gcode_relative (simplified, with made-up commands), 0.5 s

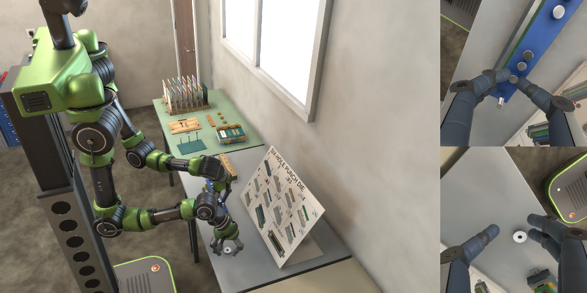R 422 -357 891, 0 0 -100, -85 52 0, 38, tips 0 -28 145, 12 27 146, -12 27 146. L 483 -119 911, -5 2 -100, 90 44 -4, 15, tips 0 11 145, 12 -12 145, -12 -30 147. Base. Camera 167 -1119 1935, 25 78 -57, 95 -32 -2

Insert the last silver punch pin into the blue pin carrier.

T1 G91 G1 X0.0 Y0.0 Z0.0 A0.0 B0.0 C0.0 S38.3
T2 G91 G1 X-0.3 Y0.6 Z15.4 A0.4 B-0.4 C0.0 S32.6
T2 M100 (thumb) 0.0 14.4 -0.7
T2 M100 (index) 0.0 -13.8 2.3
T2 M100 (middle) 0.0 -8.5 0.0
